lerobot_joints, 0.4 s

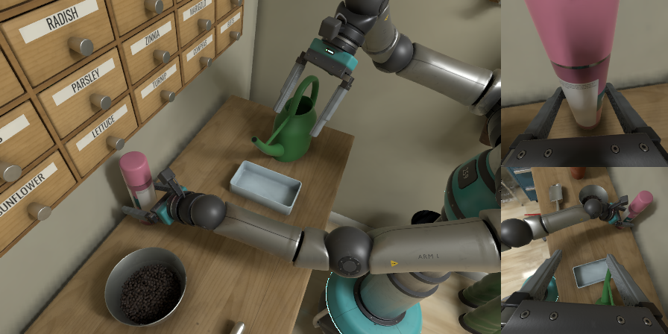R joints 92 8 -52 82 -96 95 3, 443 117 324, 20 52 -83, 94 -35 0, 80. L joints 57 19 -18 37 -137 31 -19, 737 280 74, 88 -8 -46, -9 -100 1, 74. Torso joints 221. Camera 364 577 691, 22 -62 -75, -91 -41 8
{"right_j1.pos": 91.7, "right_j2.pos": 7.8, "right_j3.pos": -51.9, "right_j4.pos": 82.2, "right_j5.pos": -96.5, "right_j6.pos": 94.6, "right_j7.pos": 3.1, "right_grip.pos": 100, "left_j1.pos": 57.1, "left_j2.pos": 19.0, "left_j3.pos": -18.3, "left_j4.pos": 37.3, "left_j5.pos": -137.1, "left_j6.pos": 31.3, "left_j7.pos": -19.0, "left_grip.pos": 92, "t1.pos": 221.1}

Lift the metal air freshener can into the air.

{"right_j1.pos": 91.7, "right_j2.pos": 7.8, "right_j3.pos": -51.9, "right_j4.pos": 82.2, "right_j5.pos": -96.4, "right_j6.pos": 94.6, "right_j7.pos": 3.1, "right_grip.pos": 100, "left_j1.pos": 57.5, "left_j2.pos": 18.7, "left_j3.pos": -18.4, "left_j4.pos": 36.1, "left_j5.pos": -137.1, "left_j6.pos": 30.7, "left_j7.pos": -19.3, "left_grip.pos": 23, "t1.pos": 221.1}
